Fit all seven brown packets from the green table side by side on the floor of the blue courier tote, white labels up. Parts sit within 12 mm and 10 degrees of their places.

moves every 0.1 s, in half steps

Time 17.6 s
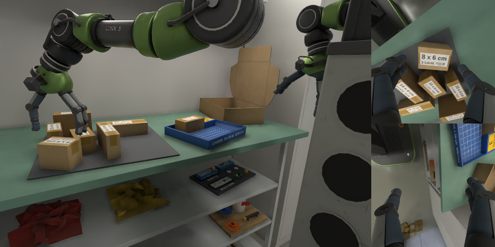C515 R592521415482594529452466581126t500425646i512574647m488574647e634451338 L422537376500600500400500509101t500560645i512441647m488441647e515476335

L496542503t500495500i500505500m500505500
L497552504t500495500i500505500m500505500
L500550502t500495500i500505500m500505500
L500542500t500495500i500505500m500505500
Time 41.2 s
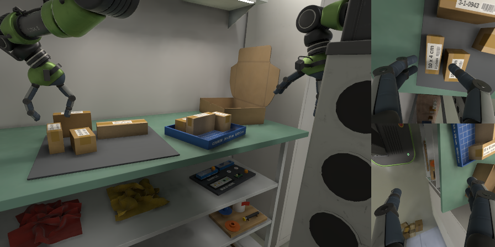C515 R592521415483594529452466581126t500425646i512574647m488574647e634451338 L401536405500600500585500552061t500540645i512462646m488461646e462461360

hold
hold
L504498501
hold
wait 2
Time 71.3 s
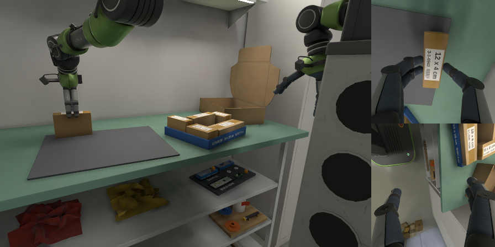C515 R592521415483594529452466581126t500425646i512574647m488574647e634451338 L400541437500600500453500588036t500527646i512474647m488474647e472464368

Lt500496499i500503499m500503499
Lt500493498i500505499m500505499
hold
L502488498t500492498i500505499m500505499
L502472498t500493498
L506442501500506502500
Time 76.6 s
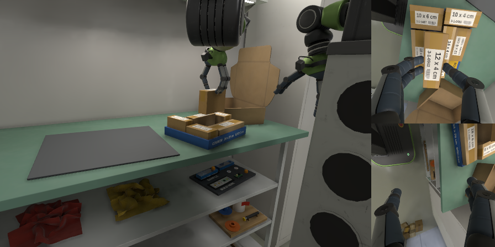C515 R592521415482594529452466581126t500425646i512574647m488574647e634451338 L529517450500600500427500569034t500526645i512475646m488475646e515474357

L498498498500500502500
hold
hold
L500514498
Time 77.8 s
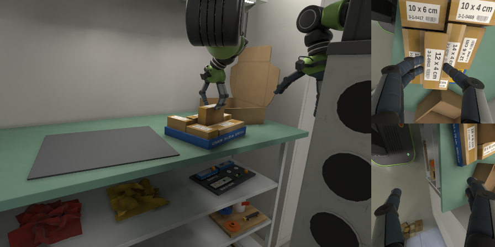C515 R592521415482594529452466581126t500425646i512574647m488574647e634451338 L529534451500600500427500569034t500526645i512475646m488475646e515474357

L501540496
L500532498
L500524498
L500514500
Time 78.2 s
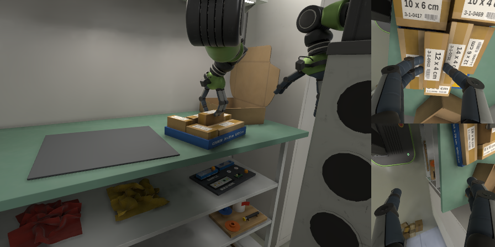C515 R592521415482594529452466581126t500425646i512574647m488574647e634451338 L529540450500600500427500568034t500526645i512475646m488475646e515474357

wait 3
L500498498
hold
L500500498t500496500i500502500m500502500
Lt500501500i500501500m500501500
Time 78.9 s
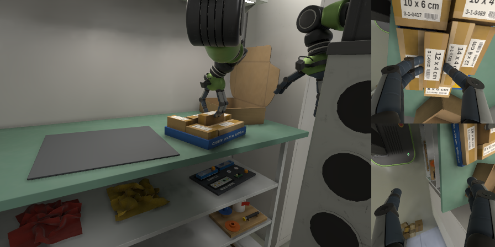C515 R592521415482594529452466581126t500425646i512574647m488574647e634451338 L529540450500600500427500569035t500527646i512474647m488474647e515474357

Lt500502500i500499500m500498500
Lt500503500i500497500m500497500
L500488498t500503500i500496500m500496500
L498474498t500507500i500492500m500492500
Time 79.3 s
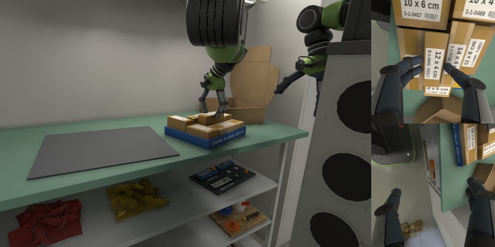C515 R592521415482594529452466581126t500425646i512574647m488574647e634451338 L529540451500600500427500569042t500530646i512471647m488471647e515474357

L498450498t500514500i500486500m500486500
L498426498
L500404498i500491500
L500392498m500496500
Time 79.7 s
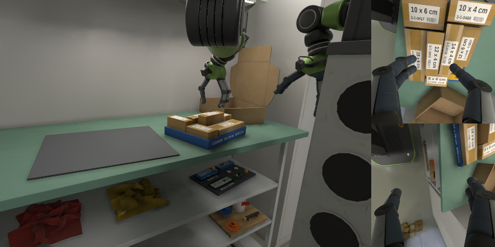C515 R592521415482594529452466581126t500425646i512574647m488574647e634451338 L529528451500600501427500569067t500543646i512459647m488459647e514474356

L500394498
L500408498
L498434498
hold
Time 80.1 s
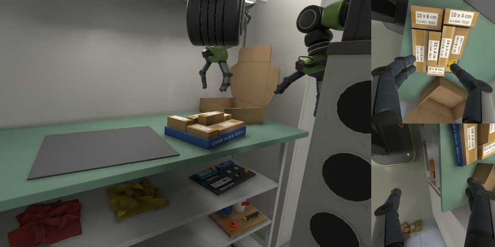C515 R592521415482594529452466581126t500425646i512574647m488574647e634451338 L529514450500600501427500569068t500543646i512458647m488458647e515474357

hold
hold
L500498498
hold
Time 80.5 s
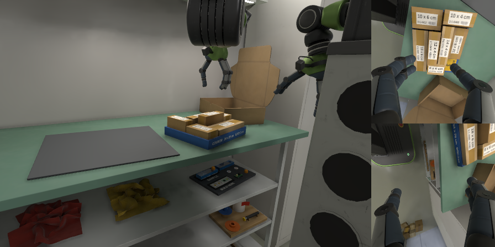C515 R592521415482594529452466581126t500425646i512574647m488574647e634451338 L529513450500600500427500569068t500543646i512458647m488458647e515474358

hold
hold
hold
hold
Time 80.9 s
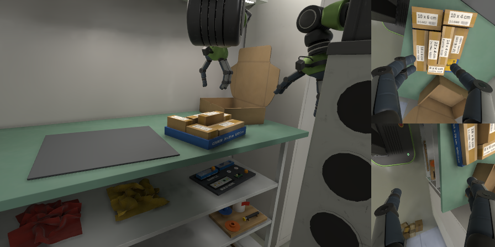C515 R592521415482594529452466581126t500425646i512574647m488574647e634451338 L529513450500600500427500569068t500543646i512458647m488458647e515474358

hold
hold
hold
hold
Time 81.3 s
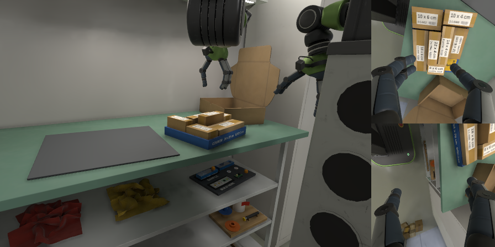C515 R592521415482594529452466581126t500425646i512574647m488574647e634451338 L529513450500600500427500569068t500543646i512458647m488458647e515474358

done
